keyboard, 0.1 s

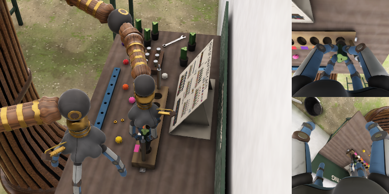R -195 949 643, 0 100 0, 17 0 99, 195, tips 0 -110 179, 109 0 179, 0 109 179, -109 0 179. L -24 1183 964, -1 100 1, 58 1 -81, 28, tips 0 23 179, 24 0 179, 0 -24 179, -23 0 179. Base. Camera 1328, -1 71 71, 100 2 0

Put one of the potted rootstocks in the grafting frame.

R> w1 L> x15
